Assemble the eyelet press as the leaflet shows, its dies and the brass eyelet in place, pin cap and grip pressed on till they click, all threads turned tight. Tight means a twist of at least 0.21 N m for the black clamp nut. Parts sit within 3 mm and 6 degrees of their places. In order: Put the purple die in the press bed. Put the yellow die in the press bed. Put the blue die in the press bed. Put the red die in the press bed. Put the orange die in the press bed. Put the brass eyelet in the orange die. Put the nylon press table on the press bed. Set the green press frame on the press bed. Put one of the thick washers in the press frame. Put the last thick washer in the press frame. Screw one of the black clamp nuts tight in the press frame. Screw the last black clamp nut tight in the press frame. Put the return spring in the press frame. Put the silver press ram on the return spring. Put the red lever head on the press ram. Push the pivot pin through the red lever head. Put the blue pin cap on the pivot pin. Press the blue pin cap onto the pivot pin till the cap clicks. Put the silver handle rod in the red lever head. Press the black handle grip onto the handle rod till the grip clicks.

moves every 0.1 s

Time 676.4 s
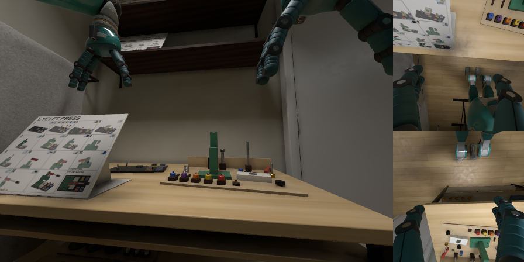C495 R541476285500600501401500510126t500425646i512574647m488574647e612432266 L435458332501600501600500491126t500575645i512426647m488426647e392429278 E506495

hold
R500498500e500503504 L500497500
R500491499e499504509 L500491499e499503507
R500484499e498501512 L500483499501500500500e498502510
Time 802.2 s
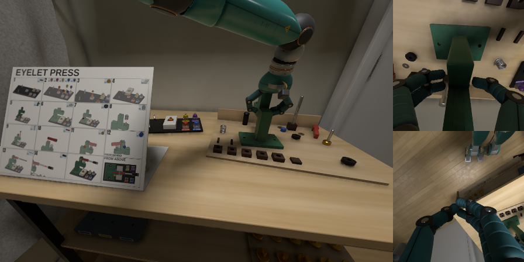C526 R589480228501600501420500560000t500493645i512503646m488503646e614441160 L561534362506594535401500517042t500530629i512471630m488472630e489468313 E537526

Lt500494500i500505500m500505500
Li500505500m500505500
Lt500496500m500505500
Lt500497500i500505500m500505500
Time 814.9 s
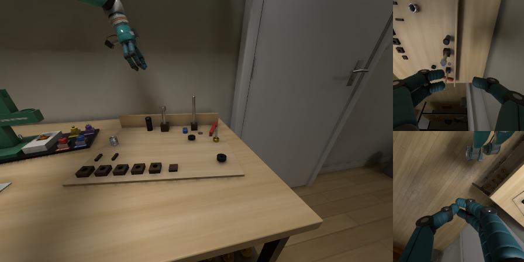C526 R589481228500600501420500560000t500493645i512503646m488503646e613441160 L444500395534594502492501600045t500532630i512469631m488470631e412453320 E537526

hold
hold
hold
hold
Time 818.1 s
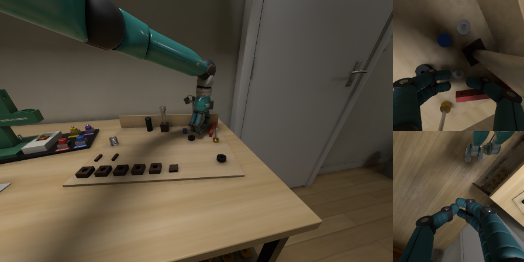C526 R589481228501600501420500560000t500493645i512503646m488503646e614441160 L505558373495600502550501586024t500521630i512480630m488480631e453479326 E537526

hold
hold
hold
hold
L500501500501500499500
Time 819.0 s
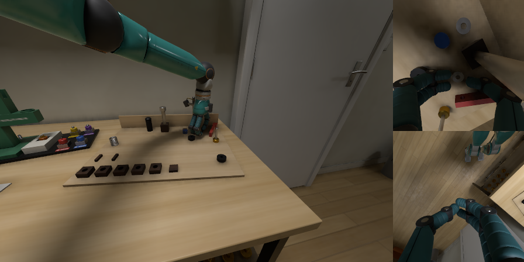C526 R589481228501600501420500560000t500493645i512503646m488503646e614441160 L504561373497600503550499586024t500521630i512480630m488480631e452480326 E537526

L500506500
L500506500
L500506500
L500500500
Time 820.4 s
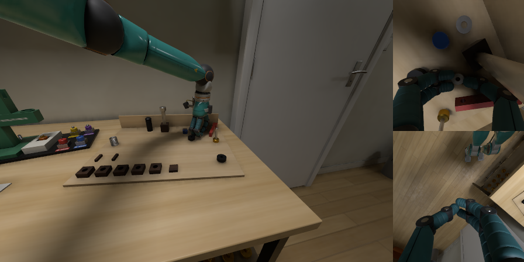C526 R589481228501600501420500560000t500493645i512503646m488503646e614441160 L504562373497600503550498586013t500516630i512486631m488486631e452481326 E537526

Lt500502500i500501500m500505500
Lt500499498i500502498m500502499
Lt500495496i500504497m500504497
Lt500492495i500506497m500504497
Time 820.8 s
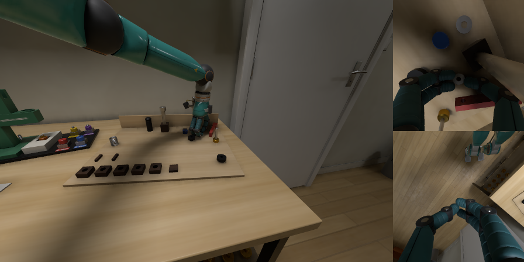C526 R589481228501600501420500560000t500493645i512503646m488503646e614441160 L504562373497600503550498586013t500517629i512487630m488487630e452481326 E537526

hold
Lt500491496i500507497m500506497
hold
Li500508497m500507497
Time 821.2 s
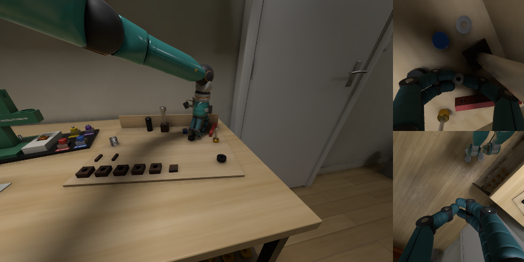C526 R589481228501600501420500560000t500493645i512503646m488503646e614441160 L504562373497600503550498586013t500517630i512486631m488487631e452481326 E537526

Lt500491495
Lt500490495i500508496m500507496
Lt500490494i500509496m500508496
hold
L500500500
L500498500
L500496500
L500493500
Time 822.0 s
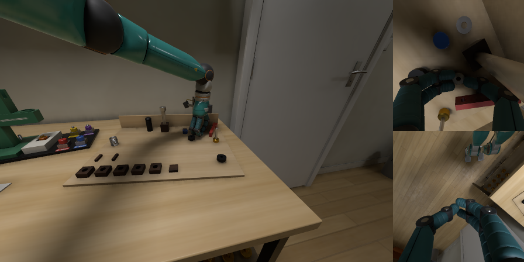C526 R589481228501600501420500560000t500493645i512503646m488503646e614441160 L504561373497600503550499586013t500517630i512487631m488487631e451480326 E537526

L500491500
L500490501
L500490500
L500490499
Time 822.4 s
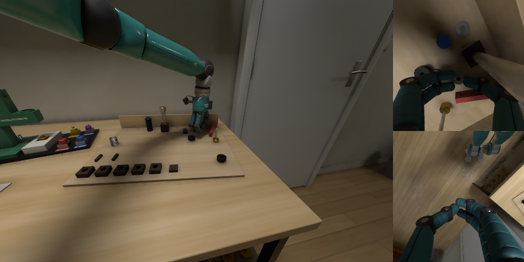C526 R589481228501600501420500560000t500493645i512503646m488503646e614441160 L504557373497600503550498586013t500517630i512487631m488487631e450478326 E537526

L499489497
L494487489
L491486481
L489488479
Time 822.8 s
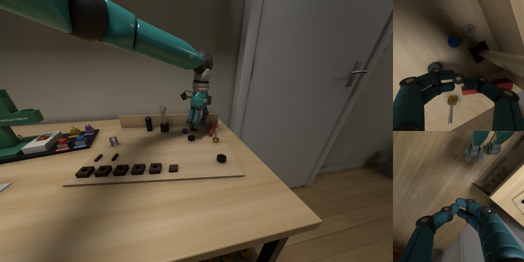C526 R589481228501600501420500560000t500493645i512503646m488503646e614441160 L502552369497600504550498586013t500517630i512487631m488487631e444474327 E537526

L490491480
L493495485
L496498491
L498499496
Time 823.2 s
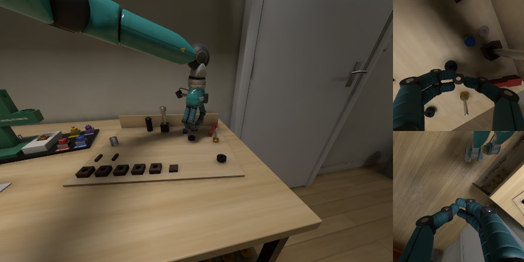C526 R589481228501600501420500560000t500493645i512503646m488503646e614441160 L499549362497600504550498586013t500517630i512487631m488487631e437471327 E537526

hold
hold
hold
B498502501
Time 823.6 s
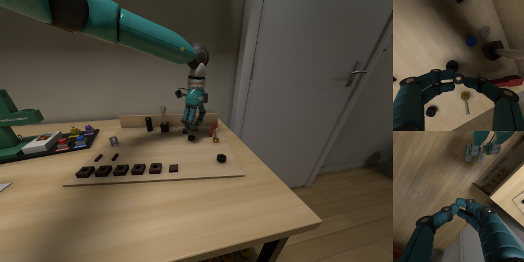C526 R589481228501600501420500560000t500493645i512503646m488503646e614441160 L499549362497600503550498586013t500517630i512487631m488487631e437471327 E537526

B493507503
B485514505
B478520507
B472526509
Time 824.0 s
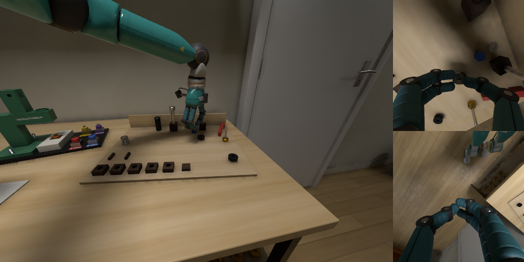C526 R589481228500600501420500560000t500493645i512503646m488503646e615441160 L499549362497600503550499586013t500517630i512487631m488487631e439471327 E537526

B468530511
B464532513
B463533513
B464533513
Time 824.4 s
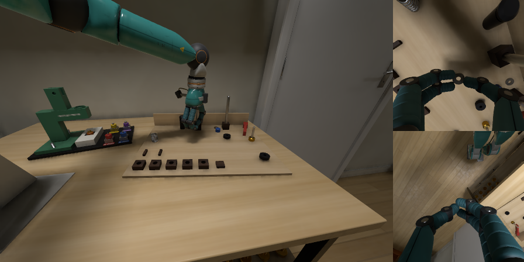C526 R589481228501600501420500560000t500493645i512503646m488503646e616441160 L499549362497600503550498586013t500517630i512487631m488487631e440471328 E537526

B466532512
B469529511
B474524509
B480518507
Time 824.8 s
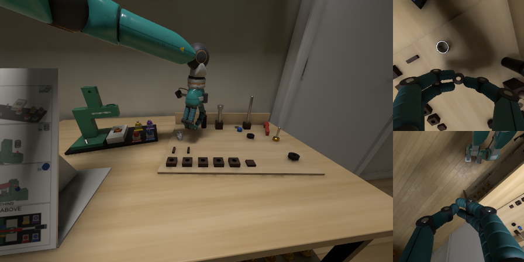C526 R589481227501600501420500560000t500493645i512503646m488503646e616441160 L499549362498600503550498586013t500517630i512487631m488487631e439471327 E537526

B488511504
B495505502
hold
hold
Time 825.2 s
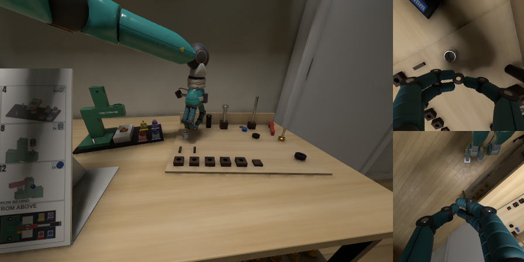C526 R589481228501600501420500560000t500493645i512503646m488503646e613441160 L499549362497600503550498586013t500517630i512487631m488487631e436471327 E537526

hold
hold
hold
hold
hold
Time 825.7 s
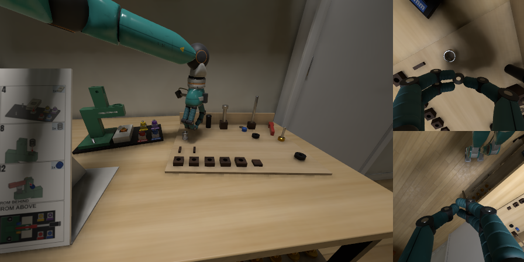C526 R589481228501600501420500560000t500493645i512503646m488503646e614441160 L499549362497600503550498586013t500517630i512487631m488487631e437471327 E537526

L497498500
L493495500
L488491501
L482488501
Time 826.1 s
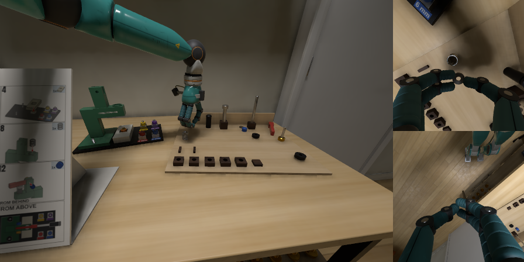C526 R589481228501600501420500560000t500493645i512503646m488503646e614441160 L495546362497600504550498586013t500517630i512487631m488487631e434469327 E537526

L475483501
L470479502
L468475504
L468472505499501500500
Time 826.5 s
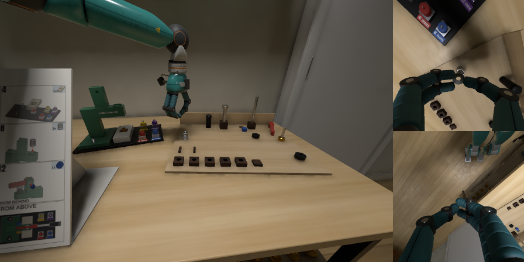C526 R589481228501600501420500560000t500493645i512503646m488503646e614441160 L482537363498600504551498586013t500517630i512487631m488487631e422463325 E537526

L470469507499502500500
L471468510499503500500
L471469511499503500500
L470471511499502500500
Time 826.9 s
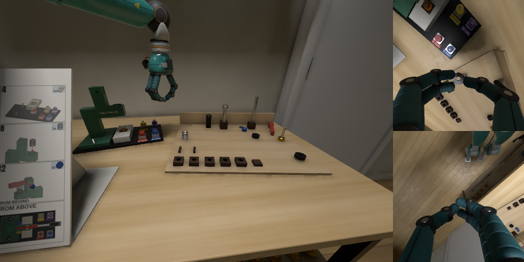C526 R589481228501600501420500560000t500493645i512503646m488503646e614441160 L469523367498600503554499584013t500517630i512487631m488487631e413456321 E537526

L467476512499502500500
L464480513499503500500
L462486514499503500500
L460491515499503501500
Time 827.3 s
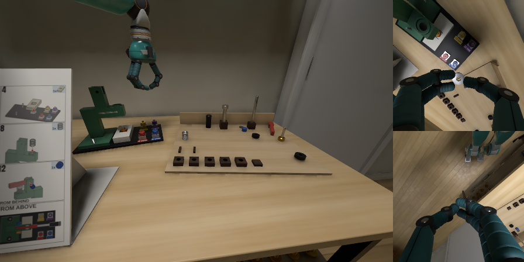C526 R589481228501600501420500560000t500493645i512503646m488503646e614441160 L453516373498600501557500582013t500517630i512487631m488487631e406452317 E537526

L459496515499502501500
L459499515499502500500t500490495i500509495m500508495
L459501515499503500500
L459502515500503500500
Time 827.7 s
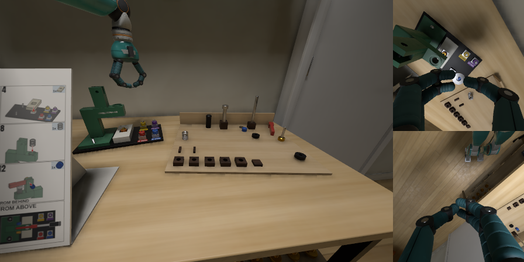C526 R589481228501600501420500560000t500493645i512503646m488503646e614441160 L435515379498600500560501580013t500517630i512487631m488487630e401452314 E537526

L460507514500502500500
L461512514499502500500
L463518514499503500500
L466523513500503500500
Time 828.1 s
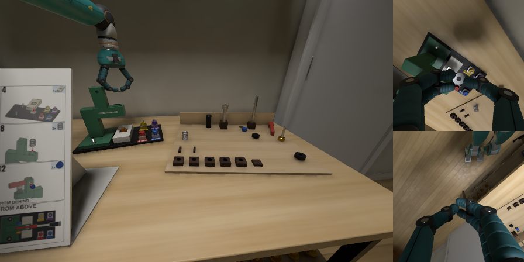C526 R589481228501600501420500560000t500493645i512503646m488503646e614441160 L419521385499600498564502577013t500517631i512487631m488487630e400455314 E537526

L468528511500503500500e505510505
L470530510499502500500e508515505
L473532505500502500500e504516505
L475534498500502500500
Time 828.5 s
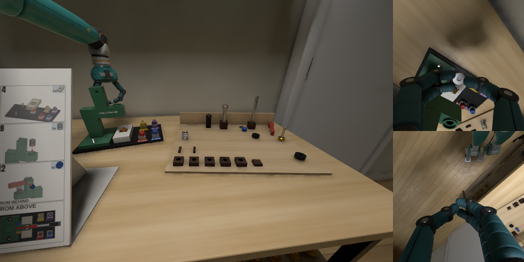C526 R589481228501600501420500560000t500493645i512503646m488503646e614441160 L406535388499600497566503575013t500517631i512487631m488487630e403461316 E537526

L479531486
L486527475
L490522472
L494518475
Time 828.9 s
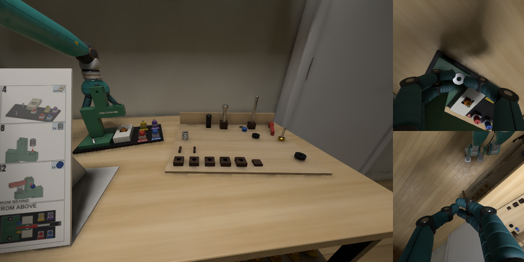C526 R589481227501600501420500560000t500493645i512503646m488503646e614441160 L401546379498600498567503574013t500517631i512487631m488488630e395461312 E537526

L497512482
L498507489
hold
L500501499
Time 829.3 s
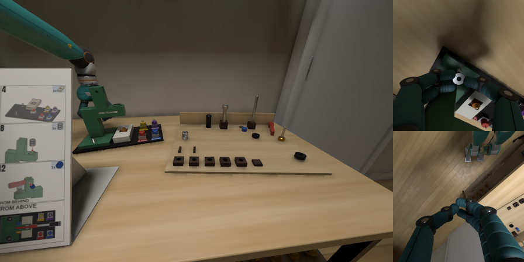C526 R589481228501600501420500560000t500493645i512503646m488503646e614441160 L400549374499600498567503574013t500517631i512487631m488488630e392458309 E537526

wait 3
L500501500
L500504500
L499506500t500489493i500507496m500507497
L499506500
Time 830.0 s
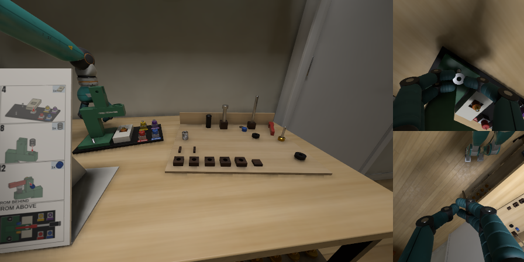C526 R589481228501600501420500560000t500493645i512503646m488503646e614441160 L400550375499600498567503574013t500517631i512487631m488487630e392459309 E537526

L500505500
L500505499
L499506499
L500506500
